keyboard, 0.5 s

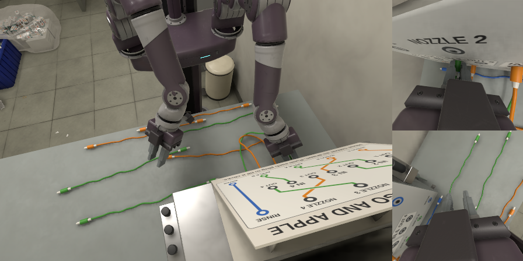R -141 582 232, -34 82 -46, -80 1 60, 28. L 296 648 235, 53 72 -46, -85 48 -22, 15. Base. Camera 1625, -3 87 49, 100 4 0

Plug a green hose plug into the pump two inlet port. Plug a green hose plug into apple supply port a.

L> a1 r2 w3 i1 x14
